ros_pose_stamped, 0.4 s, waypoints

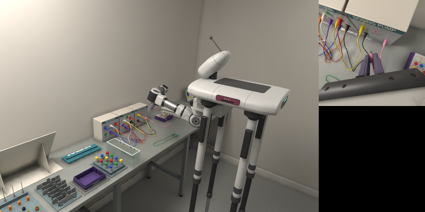R 813 -213 191, 39 25 -89, 53 -85 0, 12. Base. Camera -394 1360 966, 54 -76 -35, -80 -60 6
pose: {position: {x: 0.8129, y: -0.2125, z: 0.1908}, orientation: {x: -0.934, y: -0.267, z: -0.226, w: 0.067}}
gripper: {position: 0.0116}
base: {forward: 0.0000, left: 0.0000, turn_left: 0.000}

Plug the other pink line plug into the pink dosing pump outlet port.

pose: {position: {x: 0.8475, y: -0.1853, z: 0.1777}, orientation: {x: -0.944, y: -0.012, z: -0.329, w: 0.007}}
gripper: {position: 0.0002}
